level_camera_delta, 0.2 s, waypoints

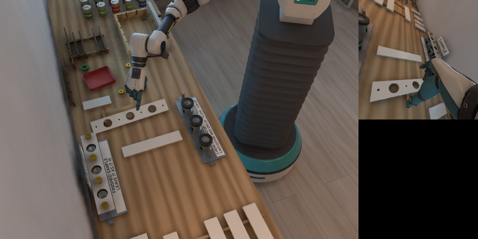R -156 1041 892, 0 100 -1, -19 -2 -98, 71, tips 15 -12 123, 15 105 124, 6 43 75, -10 40 66, -21 39 60. Base. Camera 1158, 0 80 60, 100 0 0

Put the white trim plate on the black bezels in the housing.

R499500501500500500499t500500500i500501499m500500500r500500500l501500500 B481475523
